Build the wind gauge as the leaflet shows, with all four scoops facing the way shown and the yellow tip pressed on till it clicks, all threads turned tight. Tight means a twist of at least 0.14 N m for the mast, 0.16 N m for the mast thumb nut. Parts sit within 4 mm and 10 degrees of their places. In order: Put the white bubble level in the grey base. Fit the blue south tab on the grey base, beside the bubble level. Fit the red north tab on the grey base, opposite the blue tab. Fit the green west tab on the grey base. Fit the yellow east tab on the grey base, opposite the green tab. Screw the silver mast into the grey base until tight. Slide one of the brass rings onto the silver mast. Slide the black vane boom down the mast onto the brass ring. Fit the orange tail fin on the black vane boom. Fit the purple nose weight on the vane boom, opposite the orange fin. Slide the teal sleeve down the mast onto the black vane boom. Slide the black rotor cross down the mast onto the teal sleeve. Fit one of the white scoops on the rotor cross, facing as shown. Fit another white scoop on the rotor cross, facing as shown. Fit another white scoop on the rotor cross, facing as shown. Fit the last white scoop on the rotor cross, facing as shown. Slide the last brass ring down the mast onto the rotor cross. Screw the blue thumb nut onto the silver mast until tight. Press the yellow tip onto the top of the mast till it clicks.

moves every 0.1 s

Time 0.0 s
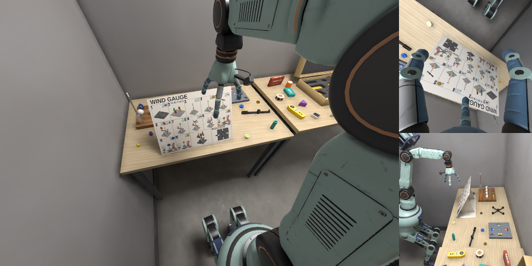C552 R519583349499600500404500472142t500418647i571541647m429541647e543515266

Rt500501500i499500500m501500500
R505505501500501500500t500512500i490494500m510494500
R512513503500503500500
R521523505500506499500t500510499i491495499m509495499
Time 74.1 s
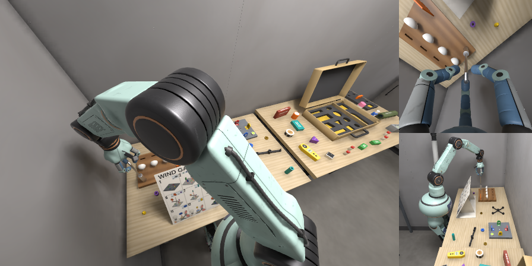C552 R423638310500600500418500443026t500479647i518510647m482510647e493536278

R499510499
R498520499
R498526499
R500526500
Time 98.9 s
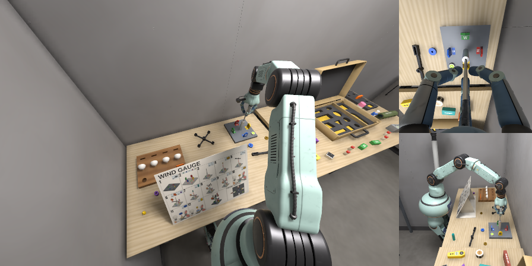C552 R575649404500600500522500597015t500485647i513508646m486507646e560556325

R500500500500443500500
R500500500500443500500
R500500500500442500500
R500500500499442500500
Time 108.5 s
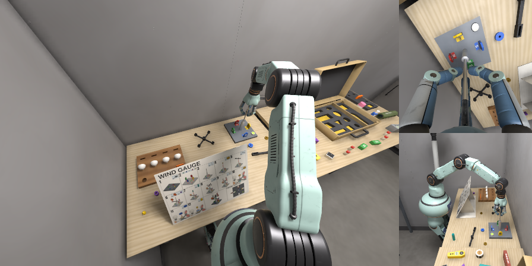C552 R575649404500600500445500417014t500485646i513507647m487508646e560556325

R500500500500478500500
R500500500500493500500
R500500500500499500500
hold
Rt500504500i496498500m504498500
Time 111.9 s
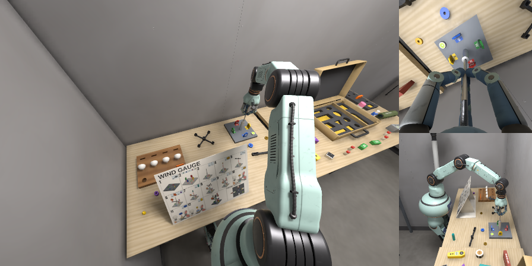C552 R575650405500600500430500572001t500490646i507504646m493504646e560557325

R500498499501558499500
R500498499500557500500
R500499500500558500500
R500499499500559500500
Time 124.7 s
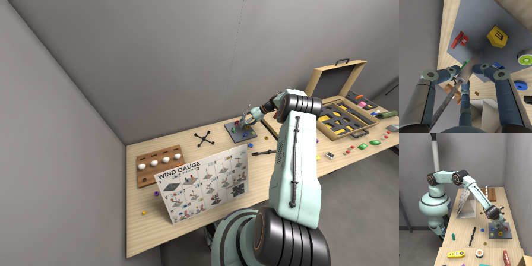C552 R575672405442581508527529408025t500481647i521512647m484509647e581580330

Rt500505500m505497500
Rt500500499m505497500
Rt500506497i493495497m507496496
Rt500516492i480488490m519489488
Rt500521489i476486486m523487483
R500500500i477487487
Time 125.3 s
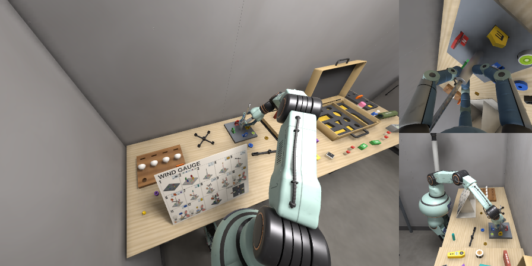C552 R575672404442581508527529408020t500483646i520512646m487507647e581580330

Rt500519490
hold
hold
R500500499500506501500
R500500498501513501500
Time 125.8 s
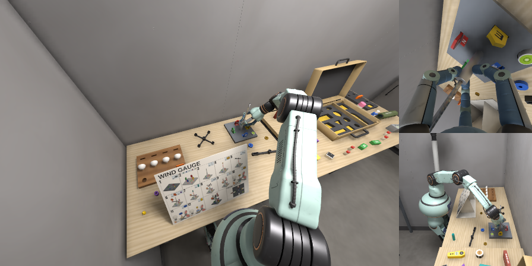C552 R575672404443582510524529407020t500483646i520511646m488508646e581578329

R500500498501515501500
R500500498500515501500t500521488i474486485m523484482
R500500499500515501500t500524486i470486482m525483480
R500500499500515501500t500527484i467485479m527481477
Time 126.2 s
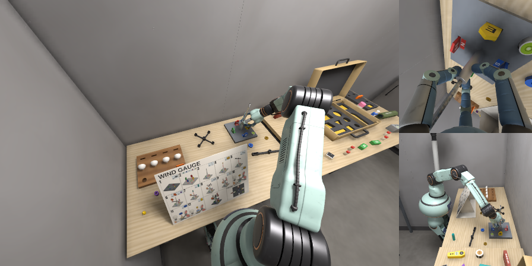C552 R575672404446581522505529405020t500483647i521510646m489508646e580570327

R500500499500515501500
R500500498500514501500
R500500498500509501500
R501500499
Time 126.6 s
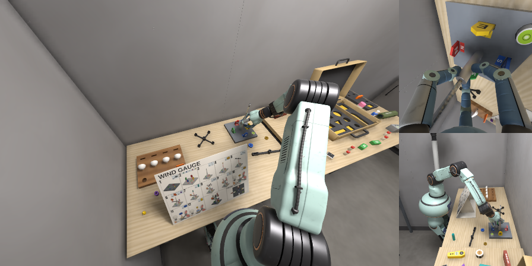C552 R575672404452582532486529405020t500483647i522509646m489508645e578564325

Ri466487479m525480478
hold
R501500499501502502500
R501500499501507501500
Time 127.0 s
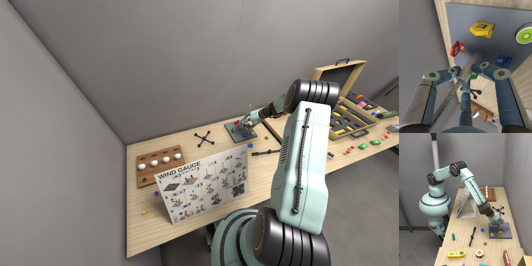C552 R575673404453582534483529406020t500483647i521509646m489507645e578564324

R500500498501512501500
R501500498500509501500i466488479m524479479
R501500499500504502500
Rt501527483i465490479
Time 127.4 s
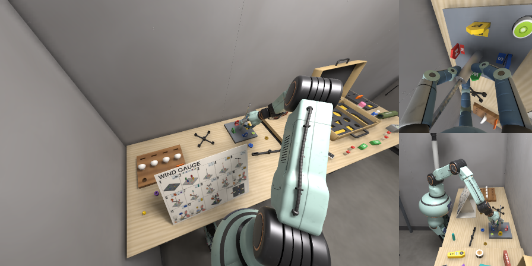C552 R575673404457582538474529408020t500483647i522508646m489507645e577561324

hold
R500500500500500500500
hold
Rt501527483i464490479m523478479
hold
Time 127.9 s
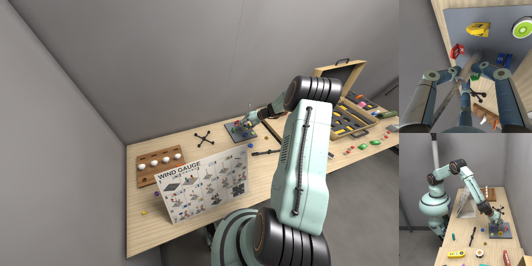C552 R575673404458582538474529408020t500483647i522508646m489507645e576561324

R500500500500500500500
hold
Rt501527483i464491478m522478479
hold
Rt501526484i465490479m523479480
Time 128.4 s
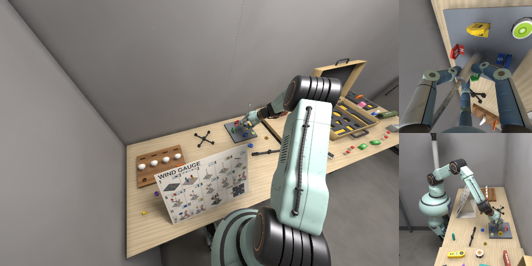C552 R575673404459583537475529408019t500483647i521509646m489507645e576561324

R501500499501501502500t501513494i483494493m512490493
R502499499501501504500t500499500i501500500m500500501
Rt500498500i502501500m498501500
R502500499501501502500t500497499i504503500m496502499
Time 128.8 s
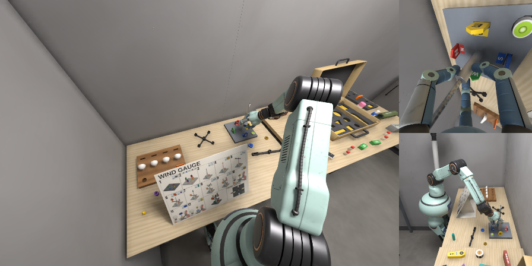C552 R575672404456581538473529408024t500480647i523509646m487509646e577561324

Rt500491499i508507500m489506499
Rt500491499i504505501m487506500
Ri499502501m491504501
Rt500499500
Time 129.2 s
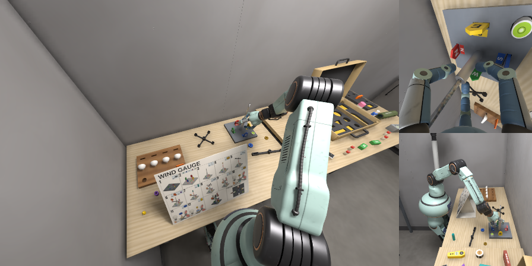C552 R575672404456581539473529408042t500471646i527514647m476514646e577561323

Ri497500500
hold
R503494497
R508485493
R512478490
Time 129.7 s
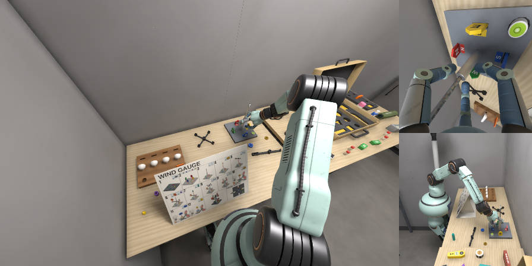C552 R577669402456581539472530409041t500472646i525514647m476514646e578558322

R513476488
R515476488501496498500
R517478490504490494500
R524487491507481488500
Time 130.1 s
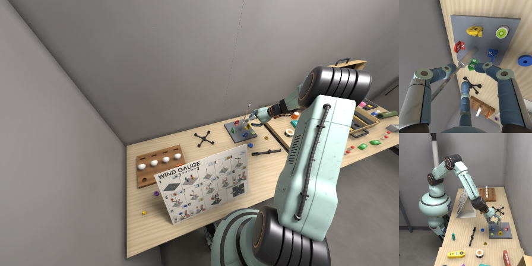C552 R584659398457582539480533408041t500472646i525514647m476514646e579551316

R532497490507472483500
R536507490506466480500
R535516491504463479500
R532521492502462479500
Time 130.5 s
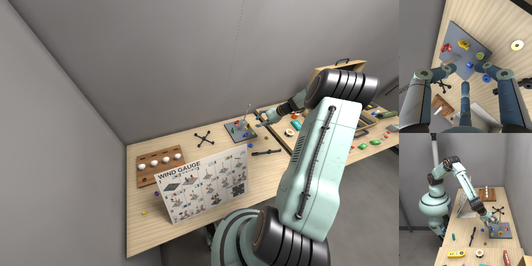C552 R598662393465590528535540415041t500472646i525514647m476514646e584554316

R530522494500463480500
R527522494499462481500
R523521495498461482500
R520521496497461483500
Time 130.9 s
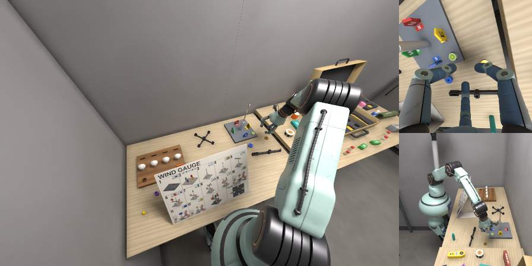C552 R611671390481598511585522452041t500472646i525514647m476514646e586562321

R517521497496462485500
R513521498497466487500
R510521499498471490500
R506519500498479494500
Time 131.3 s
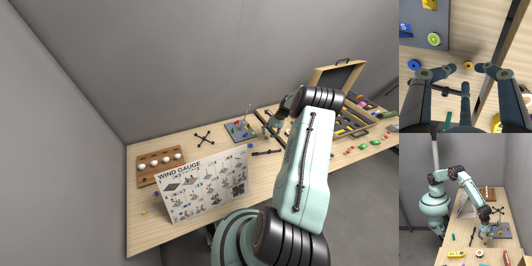C552 R617680388496600502600504495041t500472646i525514647m476514646e585570324

R502518500499489498500
R500511500500496499500
R500505499
hold
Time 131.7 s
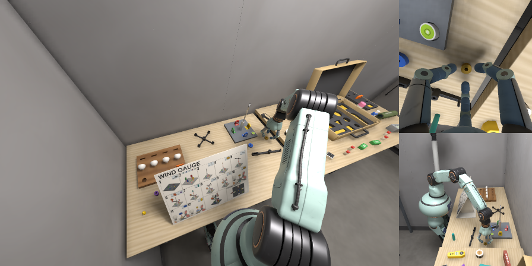C552 R618686388500600500599500511041t500472646i525514647m476514646e585573326

R500500500
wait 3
R500501500
R501504499
R502505499
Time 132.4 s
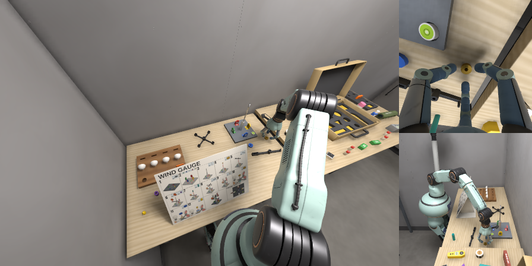C552 R618686388500600500599500511041t500472646i525514647m476514646e585574326

R502505499
R502505499
R501506499
R501506500
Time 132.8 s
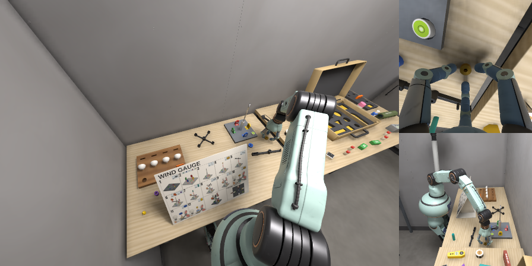C552 R619689388500600500599500511041t500472646i525514647m476514646e586575326

R500506500
R500505500
R500504500
R500504500
